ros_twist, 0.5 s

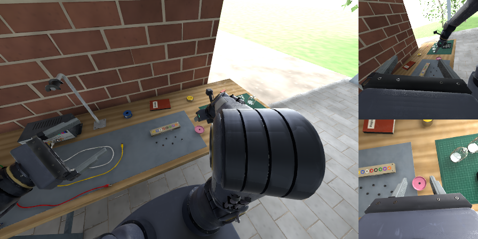R 405 -315 108, 53 -3 -85, -6 -100 0, 61. L 315 132 302, 50 -86 -7, -81 -44 -38, 110. Camera 44 -30 582, 62 -26 -74, -39 -92 0

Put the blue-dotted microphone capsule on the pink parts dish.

finished: true
